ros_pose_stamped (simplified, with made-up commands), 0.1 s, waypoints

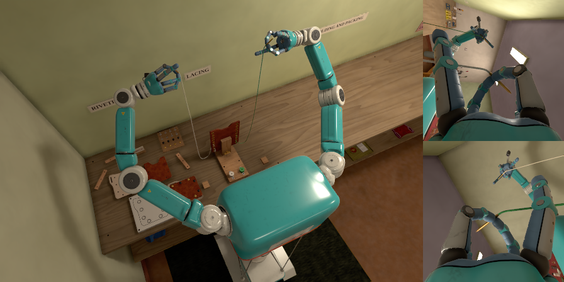R 478 -174 709, -2 98 17, -87 6 -49, 0, tips 0 -6 111, 79 0 120, 0 7 111, -79 0 120. L 485 183 708, 2 -99 16, 86 10 49, 0, tips 0 6 111, 87 0 116, 0 -7 112, -79 0 120. Base. Camera -244 330 1379, 51 -17 -84, -40 -92 -5
right_pose: {position: {x: 0.4776, y: -0.1742, z: 0.7088}, orientation: {x: -0.560, y: 0.315, z: 0.392, w: 0.658}}
right_gripper: {position: 0.0000}
right_thumb: {thumb_x: 0.0000, thumb_y: -0.0056, thumb_z: 0.1112}
right_index: {index_x: 0.0787, index_y: 0.0000, index_z: 0.1200}
right_middle: {middle_x: 0.0000, middle_y: 0.0067, middle_z: 0.1114}
right_ring: {ring_x: -0.0790, ring_y: 0.0000, ring_z: 0.1201}
left_pose: {position: {x: 0.4847, y: 0.1833, z: 0.7079}, orientation: {x: 0.558, y: 0.329, z: -0.373, w: 0.664}}
left_gripper: {position: 0.0000}
left_thumb: {thumb_x: 0.0000, thumb_y: 0.0057, thumb_z: 0.1111}
left_index: {index_x: 0.0871, index_y: 0.0000, index_z: 0.1161}
left_middle: {middle_x: 0.0000, middle_y: -0.0068, middle_z: 0.1120}
left_ring: {ring_x: -0.0793, ring_y: 0.0000, ring_z: 0.1198}
base: {forward: 0.0000, left: 0.0000, turn_left: 0.000}

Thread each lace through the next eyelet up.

right_pose: {position: {x: 0.5033, y: -0.1534, z: 0.6232}, orientation: {x: -0.626, y: 0.293, z: 0.330, w: 0.643}}
right_thumb: {thumb_x: 0.0000, thumb_y: -0.0027, thumb_z: 0.1091}
right_index: {index_x: 0.0788, index_y: 0.0000, index_z: 0.1199}
right_middle: {middle_x: 0.0000, middle_y: 0.0009, middle_z: 0.1074}
right_ring: {ring_x: -0.0787, ring_y: 0.0000, ring_z: 0.1203}
left_pose: {position: {x: 0.5095, y: 0.1658, z: 0.6226}, orientation: {x: 0.620, y: 0.312, z: -0.305, w: 0.652}}
left_gripper: {position: 0.0005}
left_thumb: {thumb_x: 0.0000, thumb_y: 0.0027, thumb_z: 0.1088}
left_index: {index_x: 0.0871, index_y: 0.0000, index_z: 0.1163}
left_middle: {middle_x: 0.0000, middle_y: -0.0015, middle_z: 0.1085}
left_ring: {ring_x: -0.0800, ring_y: 0.0000, ring_z: 0.1199}
base: {forward: 0.0002, left: 0.0000, turn_left: 0.000}
